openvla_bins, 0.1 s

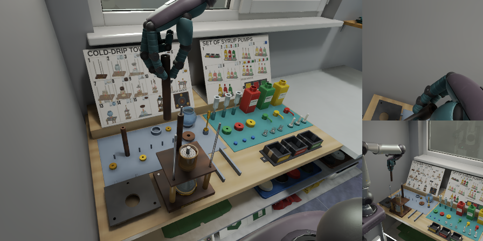R -28 -93 370, -7 85 52, -98 5 -20, 6, tips 15 35 124, 23 53 125, 6 59 126, -9 40 61, -20 38 55. Base. Camera 1383, 6 -78 -63

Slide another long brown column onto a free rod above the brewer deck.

131 136 127 128 126 128 0 128 128 128 128 128 128 128 128 128 128 128 128 128 128 128 128 128 128
